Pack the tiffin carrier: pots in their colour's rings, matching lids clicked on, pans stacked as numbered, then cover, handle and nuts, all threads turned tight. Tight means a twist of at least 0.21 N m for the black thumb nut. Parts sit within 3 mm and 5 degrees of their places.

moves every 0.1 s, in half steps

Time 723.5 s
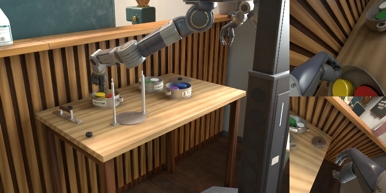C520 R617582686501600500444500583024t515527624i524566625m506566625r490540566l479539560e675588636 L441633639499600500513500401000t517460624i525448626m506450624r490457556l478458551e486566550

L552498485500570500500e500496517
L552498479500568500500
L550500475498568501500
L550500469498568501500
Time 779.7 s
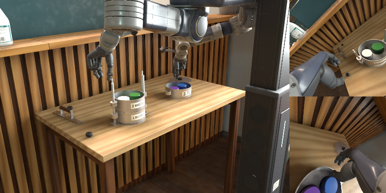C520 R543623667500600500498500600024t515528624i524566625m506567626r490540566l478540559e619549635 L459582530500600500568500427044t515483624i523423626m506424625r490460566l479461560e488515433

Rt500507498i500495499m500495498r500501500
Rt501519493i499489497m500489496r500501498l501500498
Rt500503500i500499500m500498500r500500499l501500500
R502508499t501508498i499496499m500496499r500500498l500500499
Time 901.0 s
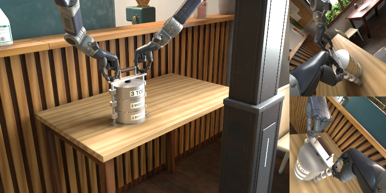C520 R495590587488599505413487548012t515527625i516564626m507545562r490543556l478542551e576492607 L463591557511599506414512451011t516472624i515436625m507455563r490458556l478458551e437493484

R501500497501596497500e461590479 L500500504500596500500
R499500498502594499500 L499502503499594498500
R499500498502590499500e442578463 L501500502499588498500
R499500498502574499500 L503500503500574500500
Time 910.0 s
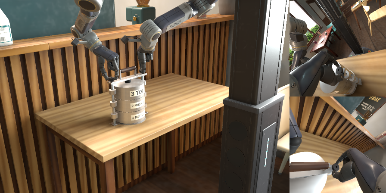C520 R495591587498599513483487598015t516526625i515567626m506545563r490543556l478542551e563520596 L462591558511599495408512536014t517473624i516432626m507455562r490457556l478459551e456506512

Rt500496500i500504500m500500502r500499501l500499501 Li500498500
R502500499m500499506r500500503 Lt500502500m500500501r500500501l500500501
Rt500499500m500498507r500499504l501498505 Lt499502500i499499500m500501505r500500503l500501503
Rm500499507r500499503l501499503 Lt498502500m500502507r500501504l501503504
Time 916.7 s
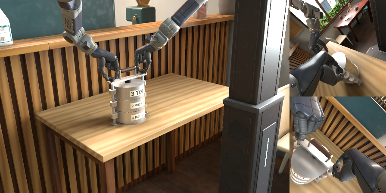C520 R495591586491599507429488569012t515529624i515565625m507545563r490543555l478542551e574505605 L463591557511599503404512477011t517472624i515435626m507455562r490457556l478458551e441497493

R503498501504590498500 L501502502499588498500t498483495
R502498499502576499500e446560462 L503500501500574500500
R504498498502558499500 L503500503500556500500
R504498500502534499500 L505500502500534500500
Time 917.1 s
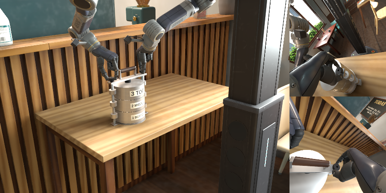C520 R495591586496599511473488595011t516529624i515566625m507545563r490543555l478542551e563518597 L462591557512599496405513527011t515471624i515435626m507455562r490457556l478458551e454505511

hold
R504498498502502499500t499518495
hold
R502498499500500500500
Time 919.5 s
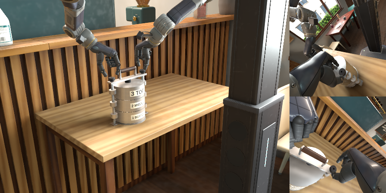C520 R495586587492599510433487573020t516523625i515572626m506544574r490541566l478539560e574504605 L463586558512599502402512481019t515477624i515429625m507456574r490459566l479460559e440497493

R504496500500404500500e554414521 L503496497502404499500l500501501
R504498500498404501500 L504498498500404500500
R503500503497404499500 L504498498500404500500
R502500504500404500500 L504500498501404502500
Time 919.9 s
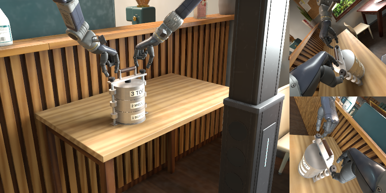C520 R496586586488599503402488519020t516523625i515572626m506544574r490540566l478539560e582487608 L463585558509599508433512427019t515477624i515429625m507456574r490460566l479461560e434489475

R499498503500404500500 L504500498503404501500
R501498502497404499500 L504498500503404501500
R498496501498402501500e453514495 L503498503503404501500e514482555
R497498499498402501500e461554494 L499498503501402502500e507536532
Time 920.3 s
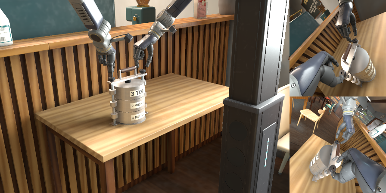C520 R495585587490599494421488440020t516523625i515572626m506544574r490540566l478539560e574483607 L463585558500599513508513401019t515477624i515429625m507456574r490460566l479461560e435482480

R502500499499404498500e451570490 L500500500498402501500e505586511
R504500498500406496500 L503502497498404501500
R500508496499406498500 L503510497498406501500e529586555
R496520495499408498500e390562448 L502522499498410501500e545584568
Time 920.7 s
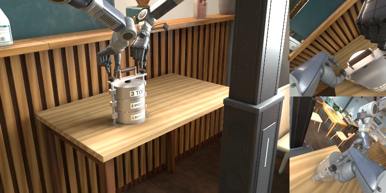C520 R496586587496599490471489405020t516523625i515572626m506544574r490540566l478539560e559495602 L463586558493599510566512426019t515477624i515429625m507456574r490460566l479461560e438499486

R498524496499422498500e402562440 L503526503499422503500e546574561
R502520495499440498500 L505524502499438503500e541556548
R501512493499462498500 L504514500498462501500
R501504493500484500500 L504506498500484500500
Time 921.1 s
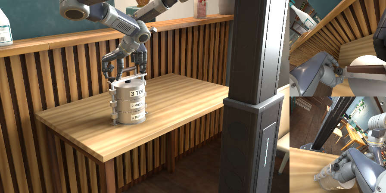C520 R495591587503599488526488404020t516523625i515572626m506544574r490540566l478539560e542505592 L463591558489599503595512471019t515477624i515429625m507456574r490460566l479461560e446512496

hold
hold
hold
hold
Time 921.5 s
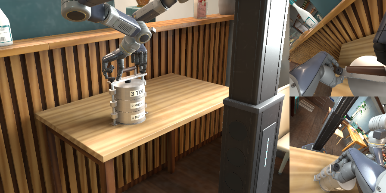C520 R495591587503599489527488405020t516523625i515572626m506544574r490540566l478539560e542505591 L463591558489599503596512473019t515477624i515429625m507456574r490460566l479461560e447512496

hold
R502500499 L500498500
hold
hold
Rt499502500i500497500 L501500497
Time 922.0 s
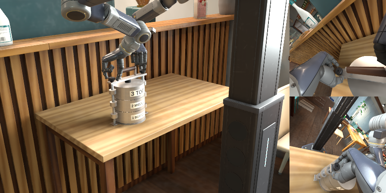C520 R495591587503599488527488405020t516523625i515572626m506544574r490540566l478539560e542505591 L463591558489599503596512473019t515477624i515429625m507456574r490460566l479461560e447512496

Rt499506500i500492500 Lt500492500i500505500
Lt500491500
Rt500505500 Lt500496500i500505500
Rt501502500i501494499 Lt500502500i500505500
Rt501509498i502487497m500500499r500500499l501500499 Lt501496499i501505499
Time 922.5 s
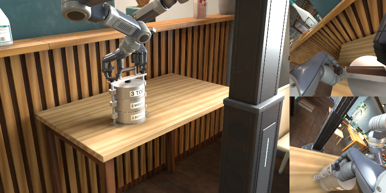C520 R495591587503599488527488405013t515528625i515567626m506544574r490540566l478539560e542505591 L463591558489599503596512473014t515474625i515433626m507456574r490460566l479461560e447512496

Rt502515495i503481494m500500497r500500497l501500497 Lt501487497i502511497m500500497r500500497l500499498
Rt501518494i503479493 Lt502480494i503516494l501500497
Rt501516495m500500497r500500497l501500497 Lt501480494i502516494m500500497r500500497l501499497
Rt502517495m500500497r500500497l501501497 Li502517494m500500497r500500497l501499497
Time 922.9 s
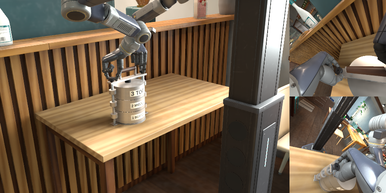C520 R495591587503599488527488405011t514529624i515566626m507544571r490540562l479539556e542505591 L463591558489599503596512473011t516471624i515435625m507456571r490460563l479460556e447512496

Ri503479493m500500497 Li502517495m500500497r500500497
R502496499500512500500m500500497r500500497l500500498 L501498497500512500500t500484496i502514496m500500497r500500497l500500498
R504496498500532500500m500500497r500501497l500500498 L501498497500532500500t500490498i502509498m500500497r500500497l500500498
R504498498500556500500 L499498498501556502500t499492498i501507498m500500497l500500498e469460467
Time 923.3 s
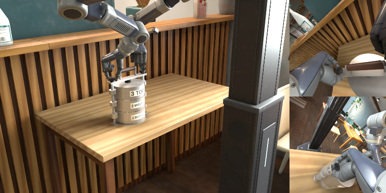C520 R495591587502599488511488401011t515529624i515565626m507544567r490540559l479540553e545504594 L463591558490599505590512457011t516472624i515435625m507456567r490460559l479460554e445511494

R504498498500576500500t502518494m500500497r500501498l500501498 L499498498501576502500t500489498i501509498m500500497r500499497l500499498
R504498498501590502500 L499498498500588500500t500487496i501511497m500500497l500499498
R504498498501596502500 L497498499500594500500t500484496i502512497e464450426
R504498498501598502500m500501498r500501499l500501499 L497498499502598499500t500482495i502514496m500499498r499499499l500499499
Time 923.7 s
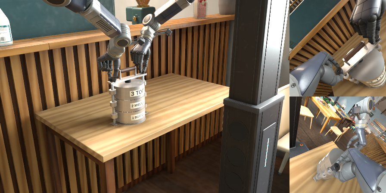C520 R495591587494599491448489415011t515529624i515565626m507544564r490541557l478541552e568500605 L463591558495599510544511411012t515473624i515436625m507456564r490459557l478459551e437499481

R504498498501598502500 L497498499502598499500t501480494i503515495e482444456
R504498498499598503500 L496498500503598501500t501479494i503515495r500499499
R501498497499598503500r499501499 L496498502502598499500r500499499
R501498497498598501500 L496498502500598500500t501480494e500492506
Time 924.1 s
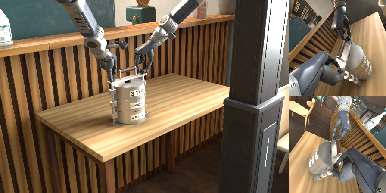C520 R495591586489599497405488473012t515529624i515565626m507545563r490542556l478542551e582493608 L463591558504599511473512404012t516473625i516436625m507455563r490458556l478458551e434490475

R499498498499598503500e459458500 L494500502500598500500
R497496499501598502500e457494496 L496500502500598500500
R499496498503596501500e487554495 L497500503502596499500
R502498499502596499500i503482494r500501500e494588490 L498500505502596499500
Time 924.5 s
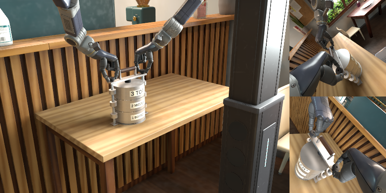C520 R495591587488599505411487544012t514527624i515564626m507545563r489542556l478542551e576493607 L462591558510599506416512447011t517471624i516435625m507455563r490457556l478458551e436494483

R502498499502596499500 L500498506500598500500e545544594
R502498499502594499500 L502500506500596500500e558554600
R499498498502592499500 L502500504499592498500t498481494i502517494
R501498497502580499500 L503498501499578498500
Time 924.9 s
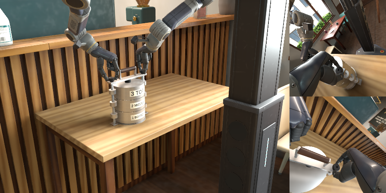C520 R495591586495599511460488591012t514528624i515564626m507545563r490543556l478542551e567511601 L462591558513599498402513514011t518470624i516434625m507455563r490457556l478458551e447503503

R502498499502562499500 L505498502500562500500t497483495
R504498498502538499500e470524480 L505498502500540500500
hold
L506498500
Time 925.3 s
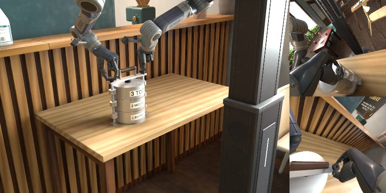C520 R495591587498599512483488598012t515528624i515564626m507545563r490543556l478542551e561518596 L462591558512599495408513537011t517470624i516433625m507455563r490457556l478458551e457507513

R502498499500500500500
hold
Rt503519495i503482494 Lt498484495
Rt501509498i501491498 Lt499492498i501509498
Rt500499500i500501500 Lt500501500i500499500
Rt500498500i500501500 Lt500502500i500498500
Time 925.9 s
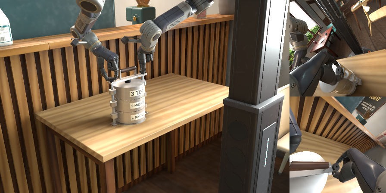C520 R495591586498599512483488598013t515527624i515565626m507545563r490543556l478542551e561518596 L462591558512599495408513537012t517471624i516433625m507455563r490457556l478458551e457507513

Rt500497500i500502500 Lt500503500i500497500
Rt500497500i500503500 Lt499503500i500497500
Rt500496500i500506500m500499503r500499502l500499502 Lt500502500i500498500
Rt500497500i500504499m500499506r500497504l501498503 Lt499503500i500501500m500501503r500501502l500501501
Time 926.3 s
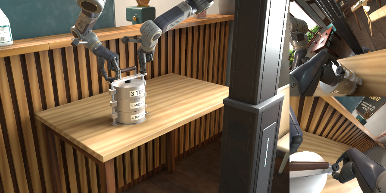C520 R495591587498599512483488598018t515524624i515568626m507545563r490543556l478542551e561518596 L462591559512599495408513537017t517474624i516429625m507455563r490457556l478458551e458507513

R501498497t500499500r500498507l501498505 Li500501500m500501506r500502506l500500503
Rm499500506 Lt498502500i499500500r500501505l500501503
Rm499500506r500500504 Lm499500506r500501503l501502506
R502494499500488500500i500499500l500500502 L501494497501488502500m499500506r500500502
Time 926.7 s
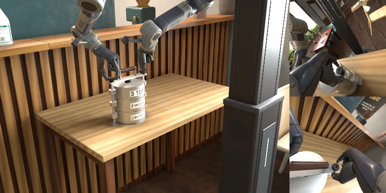C520 R495591587498599512483488598021t515522624i515572625m506544570r490541563l479539556e561518596 L462591559512599495408513537018t516477624i515430625m507456568r490459561l478459554e458507513

R502486499500468500500r500500502 L502486495501468502500m500500502r500500502l500500503
R502478499500444500500r500500502l500500502e541450533 L502476495500446500500m500500502r500500502l500500502
R501472497500424500500m500500501e555426540 L502470495500426500500m500500502r500500502
R503476497500412500500l501500501e565416538 L500474496502412499500r500500502
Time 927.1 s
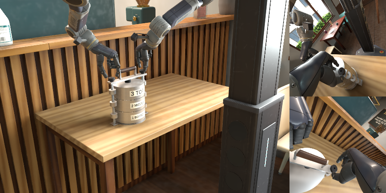C520 R495588587495599511453488588020t515522624i515571625m506544573r490541565l478539558e569508603 L462588559512599498401512507019t515477624i515429625m506456572r490459563l478460558e444499499

R506488498500408500500l501500501e564416530 L502486495502406499500r500500502
R506496500500406500500e551416520 L503496497500404500500
R504498500498404501500 L503498497500404500500
R502500504498404501500 L503498497502404499500r500500501
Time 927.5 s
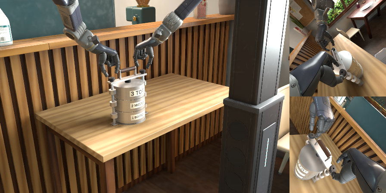C520 R495586586489599506408488536020t515522624i515571625m506543574r490541566l479539559e581490608 L463586558510599506420512441019t515477624i515429625m506456574r490459565l478460559e435492478

R502500504498404501500 L504500498503404501500
R501498502500402500500 L504500500501404502500
R501498502500402500500 L504498500500404500500
R499498503497404499500e455518495 L503498503503404501500e514478557
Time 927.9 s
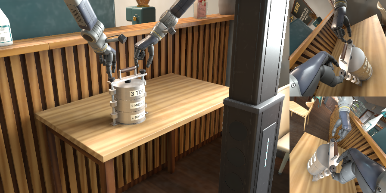C520 R496586587488599497407488465020t515522624i515571625m506543574r490541566l479539559e577483607 L463586558503599511480512403019t515477624i515429625m506456574r490459566l478460559e435481478

R498498501497404499500e457550494 L502498504503402501500e504534531
R499498498499404498500e445564488 L500500500499404503500e501592502
R501500497499406498500 L500502496496404502500e509614507
R500508496499408498500 L500510496498406501500
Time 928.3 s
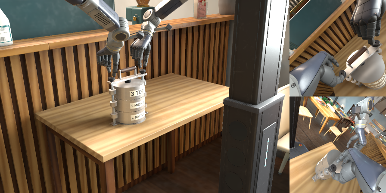C520 R495586587494599490455488412020t515522624i515571625m506543574r490541566l479539560e565493605 L463585559495599511551512415019t515477624i515429625m506456574r490459566l478460559e436496482

R498520494499410498500 L502522499499410503500e543592563
R498524494499420498500e397558438 L503528503499422503500e547574563
R500520496499438498500e422554441 L503524503500438500500e543556547
R502512495499462498500 L504514500500460500500
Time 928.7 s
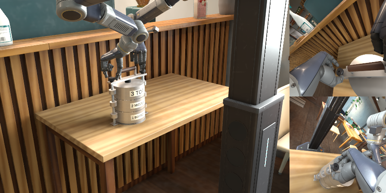C520 R495590587502599488520488403020t515522624i515571625m506543574r490541566l479539560e545504593 L462590558489599504593512466019t515477624i515429625m506456574r490459566l478460559e445513493

R504504494500484500500
hold
hold
R501498497t500501500 Lt500499500i500501500
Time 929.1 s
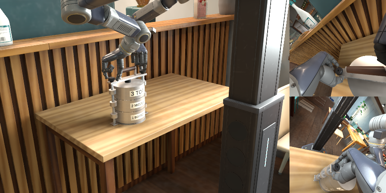C520 R495591587503599488527488405020t515522624i515571625m506543574r490541566l479539560e542505591 L463591558489599503595512472019t515477624i515429625m506456574r490459566l478460559e447514494

Rt500505500i500492500 L500500500t500495500i500505500
Ri500491500
Rt500504500i500495500 Lt500496500i500505500
Rt500504500i500501500 Lt500501500i500505500
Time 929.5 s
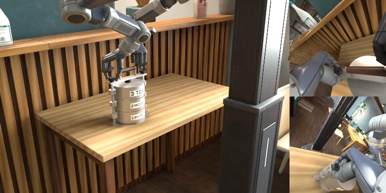C520 R495591587503599488527488404014t515527624i515566626m506543574r490541566l479539560e542505591 L463591558489599503595512472013t515474624i515433626m506456574r490459566l478460559e447514494

Rt500501500i500496499 Lt500496499i500505499
Rt500507498i501489497m500500499r500500499l500500499 Lt500491498i501509497m500500497r500500497l501500498
Rt501513496i502481495m500500497r500500497l500500497 Lt501489497i502510497
Rt501517495i503479493 Lt501488497i502510497m500500497r500500497l501500497
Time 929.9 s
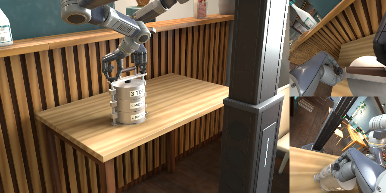C520 R495591587503599488527488404012t515528624i515566625m506544574r490541565l479539559e542505591 L463591558489599503595512472012t515473624i515435625m506456572r490459565l479460558e447514494

Rm500500497r500500497l501501497 Lm500500497r500500497
Rm500500497r500500497l501501498 Li501511497m500500497r500500497l500500498
R502498499500514500500m500500497l501501498 L501498497500512500500m500500497r500500497l500500498
R503498501500534500500m500500497r500500497l500500498 L501498497500532500500m500500497r500500497l500499498
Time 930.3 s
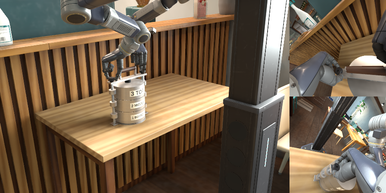C520 R495591587503599488526488404011t515528624i515565625m506544570r490540561l479540555e543505592 L463591558489599504595512471011t516472624i515435625m506456569r490460561l479460555e446514494

R504498500501556502500 L502498499501556502500t499489497m500500497l500499498e469462467
R504498500501576502500t502517495m500500497r500501497l500500498 L499498498501574502500t499487497i502512497m500500497r500499497l500499498
R504498500500588500500 L499498498500588500500t499485496i502513496m500500497l500499498e461432447
R502500499500594500500t503517495m500500497r500501498l500501498 L499498498500594500500t500483495i503515495m500499498e464434437
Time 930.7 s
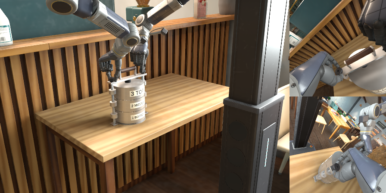C520 R495591587498599489480488403011t514529624i515565625m506544566r490541558l479540553e562501603 L463591558491599508572512432011t516473624i515436625m507456565r490459558l478459553e439503484

R502500499501598502500 L498498496500596500500t500481495i503516495m500499498r499499499l500499499
R504498498501600502500 L497498497502598499500t500480494
R504498498501598502500i503481494m500501498r500501499l500501499 L496500500502598499500r500499499
R502500499499598503500 L496498502502598499500t501481495r500499499
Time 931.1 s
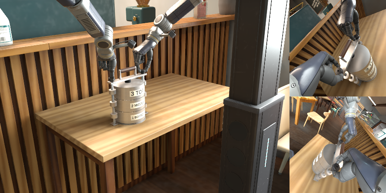C520 R495591587490599495415489448011t515528624i515565625m506544563r490542557l478541551e581495607 L463591558500599512499512401011t516472624i516436625m507455563r490458556l478458551e434491475

R501498497499598503500 L496498502500598500500
R501498497499598503500 L494500502500596500500e506508526
R497498499501598502500e448488495 L495500504502596499500
R497498499503596501500e481548495 L497500503502598499500
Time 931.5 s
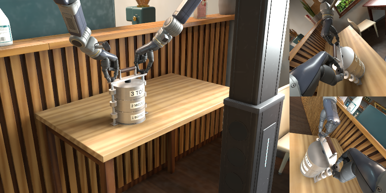C520 R495591587487599502403487519012t515527624i515563625m506545562r490542556l478542551e575488607 L463591558508599509433512427011t517472624i516436625m507455563r490457556l478458551e435491480

R502500499502596499500e509606490 L498500505500598500500e531552571
R502500499500598500500 L499500507500596500500t498482494i502517494
R502500499500596500500 L500500504500594500500
R502500499502590499500e440582460 L500500506500592500500
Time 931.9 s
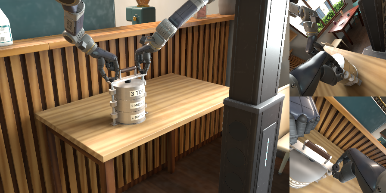C520 R495591587491599509433488574012t515527624i515564625m506545562r490542556l478542551e572510603 L462591557512599502402512482011t518471624i516435625m507455563r490457556l478458551e444500498

R502500499502578499500 L502500506500578500500e578546596
R502500499502562499500 L504500505500560500500
R504500498502540499500 L506500504500538500500
hold
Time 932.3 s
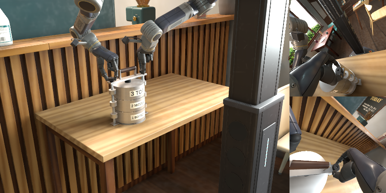C520 R495591587498599512482488598012t515527624i515564625m506545562r490542556l478542551e563520596 L462591558512599495407513536010t517470624i516434626m507455563r490457556l478458551e457507513

L505500502500504500500
hold
L505498502503500501500t498485495
hold
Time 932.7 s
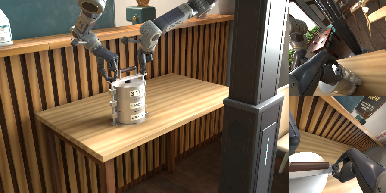C520 R495591587498599513484487598012t515527624i515564625m506545562r490542556l478542551e562521596 L462591558512599495408513538010t517470624i516434626m507455563r490457556l478458551e458507513

hold
L504498498500500500500
hold
Li502520493
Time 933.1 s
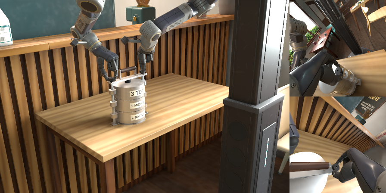C520 R495591587498599512484487598012t516527624i515564625m506545562r490542556l478542551e562521596 L462591557512599494408513538010t515470624i516435625m507455563r490457556l478458551e457507513

R504498498500500500500
hold
Rt501511497i502490497 Lt500491498i502511497
Rt500501500i500499500 Lt500499500i500501500
Rt500499500i500501500 L504498500t500501500i500499500
R502500499t500497500i500502500 Lt500502500i500498500
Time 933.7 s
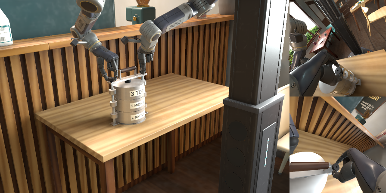C520 R495591587498599512484488598014t516526624i515566626m506545562r490542556l478542551e562521596 L462591557511599495408513538013t515472624i515433626m507455562r490457556l478458551e457507513

Rt500496500i500503500 Lt500503500i500497500
Rt500496500i500503500 Lt500503500
Rt500498500i500504500m500499502r500499502l500499501 Li500498500
Rm500499506r500500504l500498504 Lt500502500m500501505r500502503l500500502
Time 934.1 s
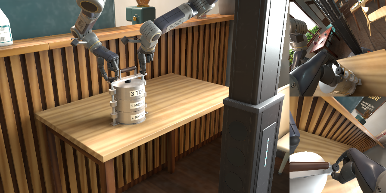C520 R495591587498599512484487598020t516522624i515569626m506545562r490542556l478542551e562521596 L462591558511599495408513538017t515475624i515430626m507455562r490457556l478458551e457507513

Rr500499503l501497504 Lm500502507r500502506l501502505
Rt499500500m500500506r500499506l501499505 Lm500501508r500502506l501503504
R501494497500490500500m500500506 L503494497500490500500m500500506r500500503l501502504
R502486499500472500500m500500505r500499505l500500503 L504488500500470500500t500501501m500500504r500500502l500500503
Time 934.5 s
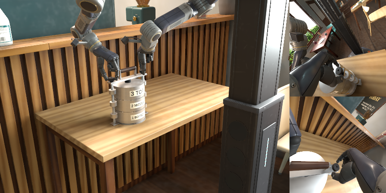C520 R495591587498599512481488597020t515522624i515571626m506543570r490541563l479540557e563520596 L462591558512599495407513535018t515476624i515429626m507457571r490460562l479461556e456507512

R503480501500450500500t500501500r500500502e540456534 L503480501501448502500r500500502l500500503
R502472499500428500500m500500502r500500502l500500502e554432543 L501472497503430501500t500501500m499500502r500500502
R504474498500414500500e567418542 L502472495502416499500r500500502
R504486498500408500500e566412534 L502484495502406499500r500500502l500500501
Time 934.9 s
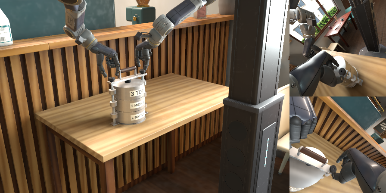C520 R495586587492599510436488576020t515523624i515571626m506543574r490540566l478539559e574507604 L462587558512599501402512486019t514477624i515429626m506457574r490460564l478461559e441498494

R504496498500404500500e555414523 L504494494500404500500
R504498500498404501500 L505498496500402500500
R503498503498404501500 L504500498502402499500
R502498504498404501500 L504498498502404499500
